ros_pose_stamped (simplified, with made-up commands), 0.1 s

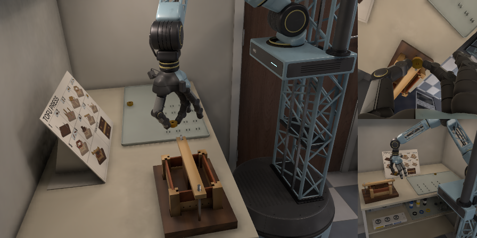R 633 390 191, 0 0 -100, -86 -51 0, 23, tips 0 -25 175, 30 95 176, 0 22 177, -30 94 176. Camera 752 1290 687, -13 -87 -48, -98 18 -4
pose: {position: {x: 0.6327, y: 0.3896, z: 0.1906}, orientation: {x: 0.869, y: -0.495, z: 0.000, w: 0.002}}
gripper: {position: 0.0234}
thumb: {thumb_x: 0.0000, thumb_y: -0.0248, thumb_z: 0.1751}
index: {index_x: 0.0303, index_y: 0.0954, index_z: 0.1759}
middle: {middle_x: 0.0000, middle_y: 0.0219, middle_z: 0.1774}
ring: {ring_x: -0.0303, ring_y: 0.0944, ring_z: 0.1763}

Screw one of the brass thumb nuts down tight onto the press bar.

pose: {position: {x: 0.6161, y: 0.4205, z: 0.2098}, orientation: {x: 0.885, y: -0.465, z: -0.001, w: 0.000}}
gripper: {position: 0.0085}
thumb: {thumb_x: 0.0000, thumb_y: -0.0075, thumb_z: 0.1689}
index: {index_x: 0.0303, index_y: 0.0953, index_z: 0.1760}
middle: {middle_x: 0.0000, middle_y: -0.0061, middle_z: 0.1654}
ring: {ring_x: -0.0303, ring_y: 0.0952, ring_z: 0.1759}
